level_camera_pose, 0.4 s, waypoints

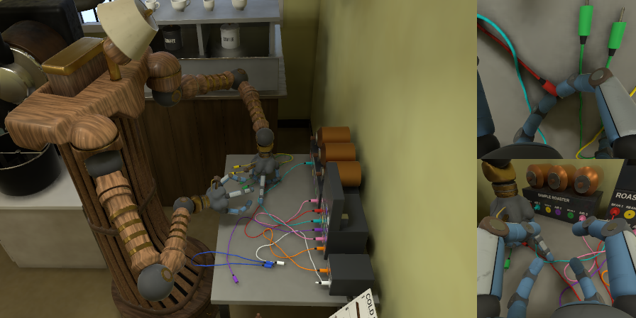R -24 1181 1198, 87 18 45, 21 70 -69, 76, tips 0 -48 179, 48 0 179, 0 48 179, -48 0 179. L 71 1323 1398, 0 100 -1, -98 0 18, 7, tips 0 13 162, 144 0 159, 0 -14 162, -145 0 158. Base. Camera 1328, -3 64 77, 100 5 0
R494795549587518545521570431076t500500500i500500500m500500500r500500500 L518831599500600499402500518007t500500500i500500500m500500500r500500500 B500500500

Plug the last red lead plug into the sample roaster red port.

R494795550587518545521570431076i501500500m500501500 L518830599500600499402500518000t500494497i494500505m500508495r506500505
